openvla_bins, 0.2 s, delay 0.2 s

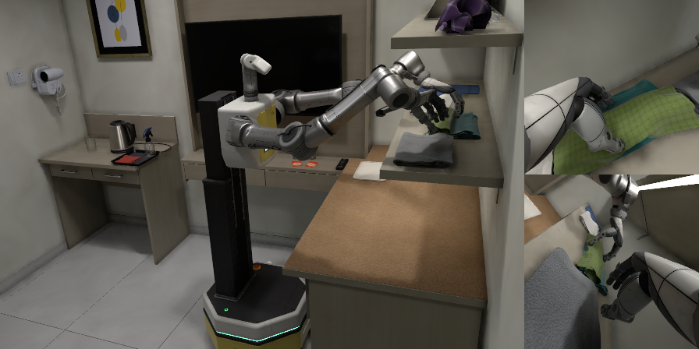R 555 -163 1469, 66 69 30, 44 -67 60, 40, tips 14 22 134, 25 78 135, 6 78 136, -11 79 131. L 656 -212 1662, 14 98 11, -90 7 43, 71, tips 11 -7 134, 25 -94 136, 7 -95 136, -11 -96 131. Base. Camera 887, -7 -93 -36

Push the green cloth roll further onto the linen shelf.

128 128 128 128 128 128 97 128 128 128 128 128 128 128 128 128 128 128 128 128 131 129 127 125 135 176 128 128 128 128 128 128 128 128 128 128 128 128 128 128 128
